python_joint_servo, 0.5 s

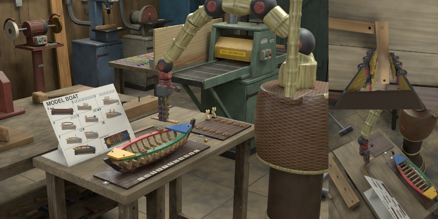R joints -9 49 32 63 0 35 0, 709 103 50, 1 1 -100, 14 -99 0, 25. Torso joints 415. Camera -837 1945 828, 62 -73 -29, -77 -64 0
arm.servo_j([-0.150, 0.850, 0.552, 1.102, 0.006, 0.616, 0.000])
arm.gripper.move(0.025)
torso.move(0.415)

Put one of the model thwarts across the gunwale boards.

arm.servo_j([-0.263, 0.679, 0.596, 1.251, 0.009, 0.604, -0.529])
arm.gripper.move(0.016)
